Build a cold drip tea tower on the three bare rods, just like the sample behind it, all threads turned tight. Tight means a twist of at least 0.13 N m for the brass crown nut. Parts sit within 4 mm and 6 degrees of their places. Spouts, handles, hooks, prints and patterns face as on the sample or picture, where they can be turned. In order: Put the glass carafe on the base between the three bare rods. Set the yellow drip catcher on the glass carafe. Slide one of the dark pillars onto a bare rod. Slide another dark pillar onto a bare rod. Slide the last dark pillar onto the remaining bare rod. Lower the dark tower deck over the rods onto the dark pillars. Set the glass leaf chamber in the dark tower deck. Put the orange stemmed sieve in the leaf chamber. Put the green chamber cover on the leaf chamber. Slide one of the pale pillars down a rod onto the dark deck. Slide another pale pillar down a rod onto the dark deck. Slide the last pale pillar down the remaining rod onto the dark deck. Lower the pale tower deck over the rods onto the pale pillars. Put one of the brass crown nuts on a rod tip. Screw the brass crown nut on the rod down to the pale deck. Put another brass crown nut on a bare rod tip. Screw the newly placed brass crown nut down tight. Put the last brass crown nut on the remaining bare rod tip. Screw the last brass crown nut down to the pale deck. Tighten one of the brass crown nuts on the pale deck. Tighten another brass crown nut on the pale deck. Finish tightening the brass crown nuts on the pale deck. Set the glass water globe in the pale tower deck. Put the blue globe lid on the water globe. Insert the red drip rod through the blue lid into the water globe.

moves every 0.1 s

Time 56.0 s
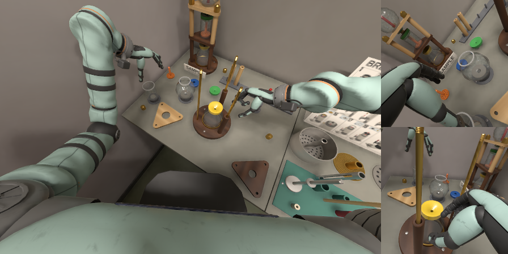C565 R538590313448583480461498592020t513517604i513562605m505536561e624523261 L459585351500600500432500427081t513510603i518411604m503410605e424595291 E504555

R514488518500517498500
R515489518500519498500
R515490518499519498500
R515491518499519498500
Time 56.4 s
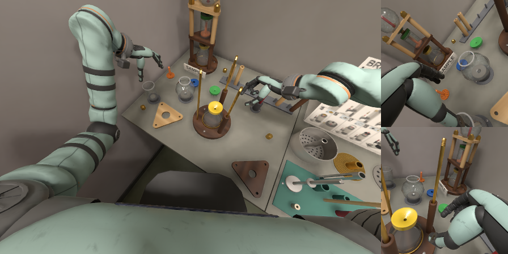C565 R544585322447584493488500599020t513516604i513562605m505536562e625523258 L459585351500600500432500427081t513510603i518411604m503410605e424595291 E504555

R515492517499518498500
R515492516499518498500
R516492516499519498500
R518493515499519499500
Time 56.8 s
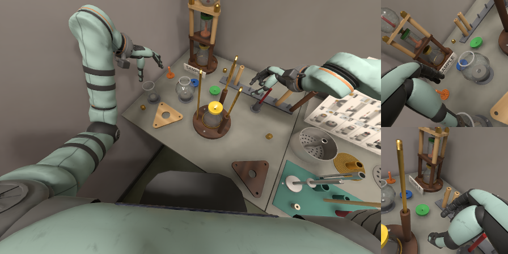C565 R552583330449586507516502599020t513516604i513562605m505536562e625523258 L459585351500600500432500427081t513510603i518411604m503410605e424595291 E504555

R519493514499519499500
R520494513499518499500
R521494512499518500500
R522495511500519500500
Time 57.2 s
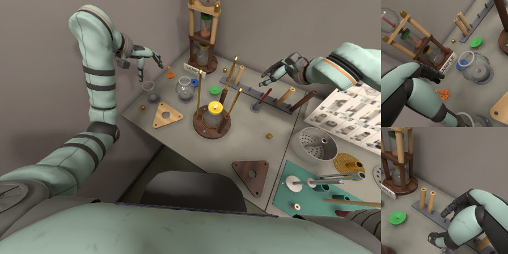C565 R560581336452586518540504592020t513516604i513562605m505536562e624523258 L459585351500600500432500427081t513510603i518411604m503410605e424595291 E504555

R524496509500519500500
R525497507499518500500
R525497505499518500500
R525497504500519500500
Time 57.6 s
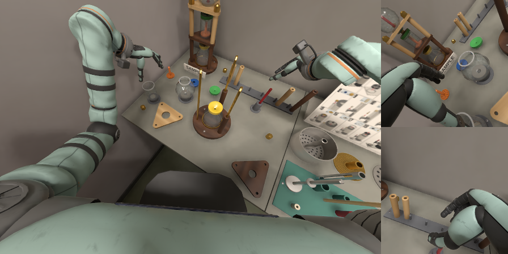C565 R573579341459586531567505574020t513516604i513562605m505536562e625522258 L459585351500600500432500427081t513510603i518411604m503410605e424595291 E504555

R526498503501519500500e499496501
R526499501501518500500
R525500499501518500500
R525501497501519500500 L499499499500501500500
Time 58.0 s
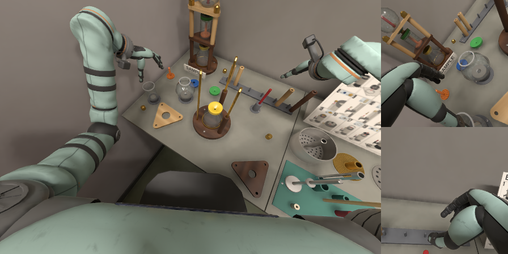C565 R585580343469585542585505552020t513516604i513562605m505536562e625522257 L459585351500600500432500427081t513510603i518411604m503410605e424595291 E504555

R525501496501519499500
R524501496501519499500
R524502495502518499500
R524502494502518499500
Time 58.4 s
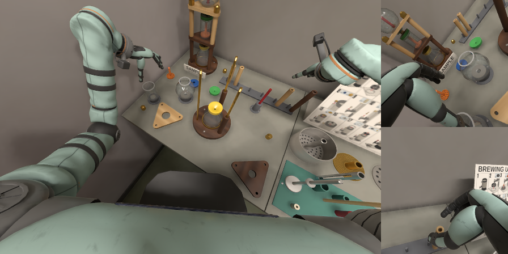C565 R595581342481584550596504529020t513516604i513562605m505536562e625523257 L459585351500600500431500427081t513510603i518411604m503410605e424595291 E504555

R523502493501519499500
R523503493501519498500
R523504494502518498500
R522504493502518498500
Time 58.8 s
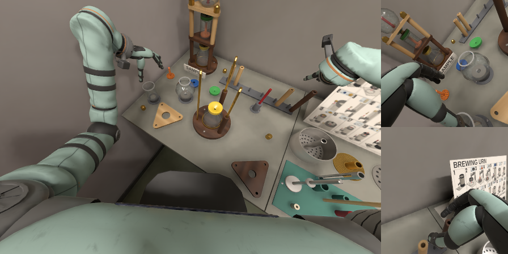C565 R608583340500583556600502497020t513516604i513562605m505536562e625523258 L459585351500600500431500427081t513510603i518411604m503410605e424595291 E504555

R522506492501519498500
R522508492501518498500
R516511494501513498500e496501510
R509512496500508499500
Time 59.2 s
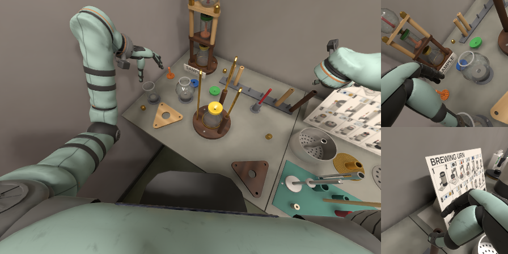C565 R618588337516582555596500472020t513516604i513562605m505536562e624525261 L459585351500600500431500427081t513510603i518411604m503410605e424595291 E504555

R503506498500504500500
hold
hold
R499506498
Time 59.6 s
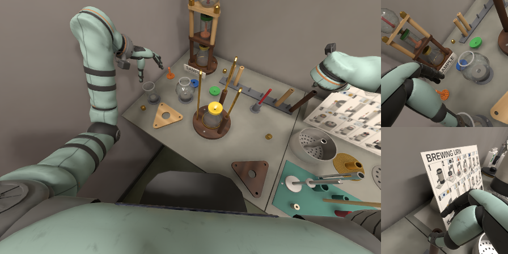C565 R619590337518582555595500469020t513516604i513562605m505536562e623525262 L459585351500600500431500427081t513510603i518411604m503410605e424595291 E504555

R499514499500500499500e497503508
R499517499e495502511
R499517499e496505510
R499517499e497506509
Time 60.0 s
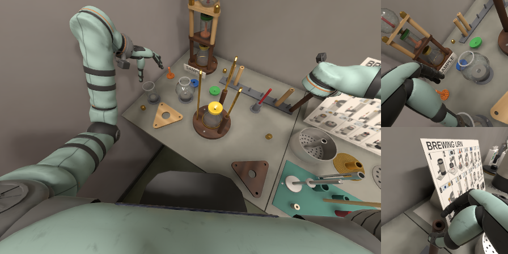C565 R619598336518582555595499469020t513516604i513562605m505536562e622526265 L459585351500600500431500427081t513510603i518411604m503410605e424595291 E504555

R499517499e496506510
R499514499e496505509
R499510499e497504507
hold
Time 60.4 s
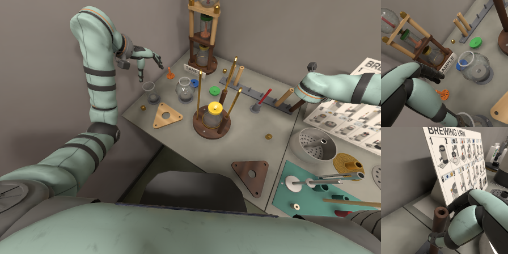C565 R619605337518582555595499469020t513516604i513562605m505536562e621529269 L459585351500600500431500427081t513510603i518411604m503410605e424595291 E504555

hold
R499498499
hold
Rt500503500i500498500
Rt500505500i500496500
Ri500496500
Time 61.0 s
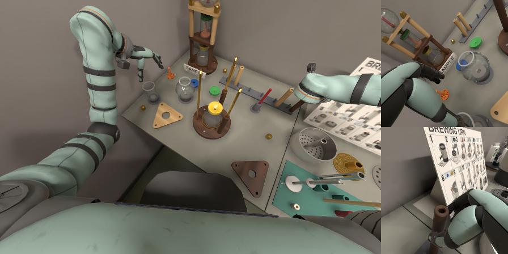C565 R619605336518582555595500469017t513519604i513561605m505536562e621529269 L459585351500600500431500427081t513510603i518411604m503410605e424595291 E504555

Rt500504500i500496500
Rt500504500i500495500
hold
Rt500504500i500495500
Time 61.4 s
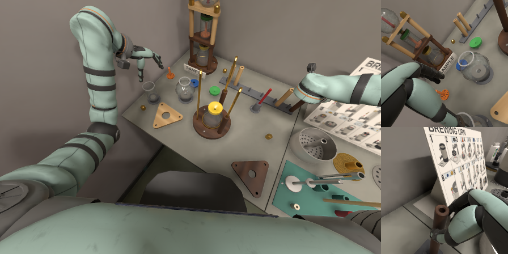C565 R619605336518582555595500469010t513523604i513556605m505536562e621529269 L459585351500600500431500427081t513510603i518411604m503410605e424595291 E504555

Rt500504500i500495500
Rt500502499i500497499
Rt500507498i501492498m500500499
Rt501513496i502487496m500500497
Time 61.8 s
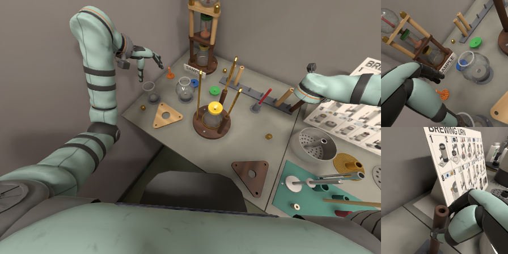C565 R619605336518582555595500469008t513524604i513554605m505536562e621529269 L459585351500600500431500427081t513510603i518411604m503410605e424595291 E504555

Rt501514496i502487496
R499497499t501515495i502486495m500500497
R499490499m500500497
R499483499
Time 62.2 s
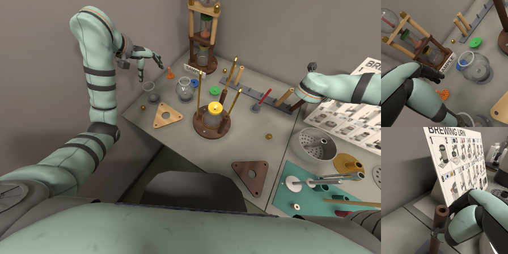C565 R619604336518582555595500469007t513525604i513553605m505536559e621528268 L459585351500600500431500427081t513510603i518411604m503410605e424595291 E504555

R499480499m500500497
R496477499
R487475497500499500500
R476474496t501514496m500500498
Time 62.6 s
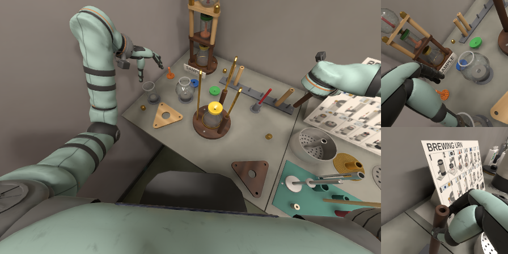C565 R618596336518582555595500469007t513525604i513553605m505536556e621524266 L459585351500600500431500427081t513510603i518411604m503410605e424595291 E504555

R465474495500499500500
R457473494500498500500
R454473494500498500500m500501499e482481518
R453474494499498500500e478476520
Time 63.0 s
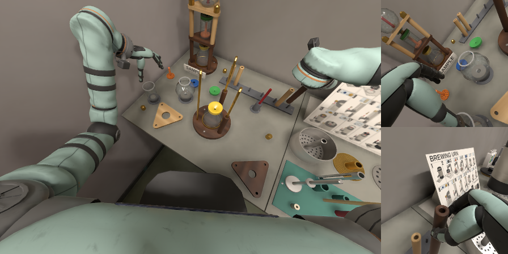C565 R599583334516582555596500472007t513525604i513553605m505537554e616517270 L459585351500600500431500427081t513510603i518411604m503410605e424595291 E504555

R453475494499497500500e475476520
R453475494500497500500e473476519
R454475493500497500500
R454474493500497500500
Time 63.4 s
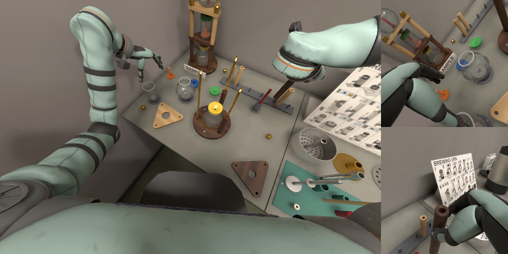C565 R579573331514582556597500476007t513525604i513553605m505537553e605506278 L459585351500600500431500427081t513510603i518411604m503410605e424595291 E504555

R454474494500497500500
R454473494499496500500
R454472494499496500500
R455472494500496501500 L500498498
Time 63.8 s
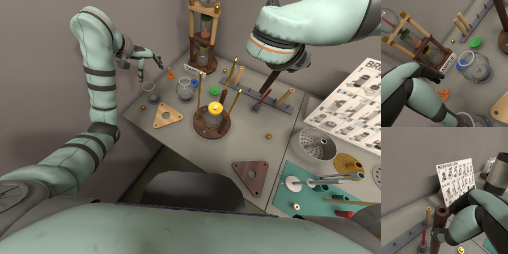C565 R559561329511582556598499482007t513525604i513553605m505537553e591498283 L459585351500600500431500427081t513510603i518411604m503410605e424595291 E504555

R456472494500496501500
R456471494500496500500
R457471494500496500500
R457471494500497500500
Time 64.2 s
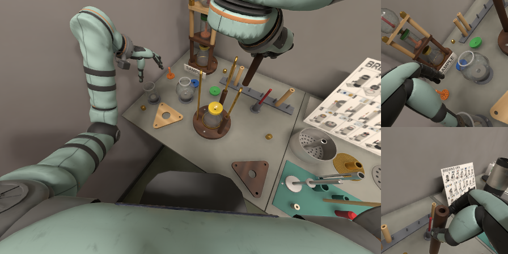C565 R539549326508582557599499488007t513525604i513553605m505537553e577489285 L459585351500600500431500427081t513510603i518411604m503410605e424595291 E504555

R457471495501497501500
R457472495501497501500e465489497
R457472494500497500500e464490496
R458474494500497500500
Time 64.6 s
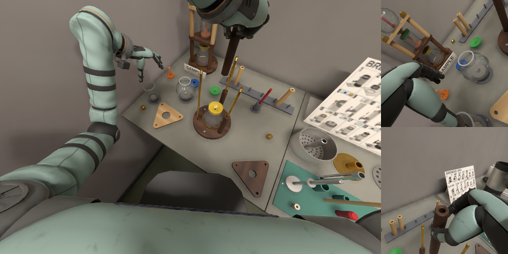C565 R519536324505582557600499492007t513525604i513553605m505537553e560483282 L459585351500600500431500427081t513510603i518411604m503410605e424595291 E504555

R463478495
R470484495501498500500
R480493496
R490501498500499501500
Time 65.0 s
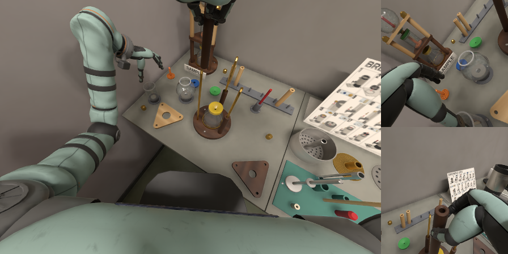C565 R506530323504582557600499494007t513525604i513553605m505537553e548480279 L459585351500600500431500427081t513510603i518411604m503410605e425595291 E504555

R497502499500499501500
hold
hold
R501499498
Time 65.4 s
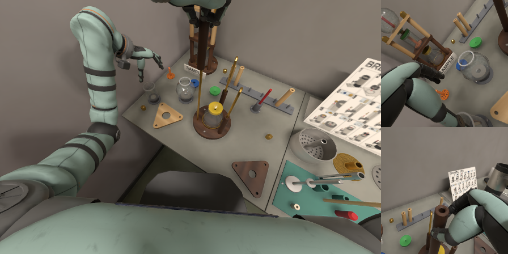C565 R504531323503582557600500495007t513525604i513553605m505537553e547481280 L459585351500600500431500427081t513510603i518411604m503410605e424595291 E504555

hold
R502501499
R503502499
R503503499
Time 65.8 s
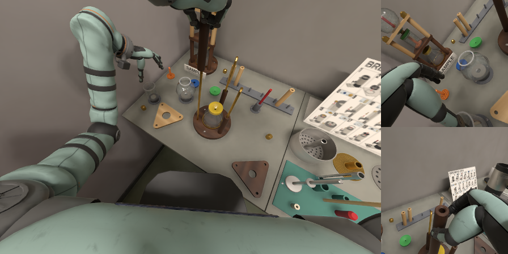C565 R504532323503582557600500495007t513525604i513553605m505537553e547481280 L459585351500600500431500427081t513510603i518411604m503410605e425595291 E504555

R502503499
R501502498
R501502498
hold
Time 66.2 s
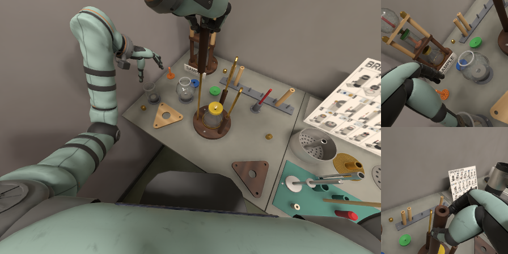C565 R504534322503582557600500495007t513525604i513553605m505537553e547482281 L459585351500600500431500427081t513510603i518411604m503410605e424595291 E504555

R501499499
hold
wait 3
R503499498
hold
